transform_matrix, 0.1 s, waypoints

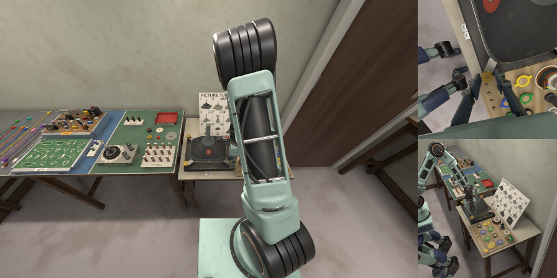R 417 6 77, 0 0 -100, 100 -1 0, 37. Base. Camera -2 135 752, 66 0 -75, 0 -100 0
matrix: 0.009 1.000 0.001 0.417 1.000 -0.009 -0.005 0.006 -0.005 0.001 -1.000 0.077; gripper: 0.037
base: 0.000 0.000 0.000

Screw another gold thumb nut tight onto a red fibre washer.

matrix: -0.239 0.971 -0.001 0.417 0.971 0.239 -0.002 0.006 -0.002 -0.001 -1.000 0.077
base: -0.001 0.000 0.000
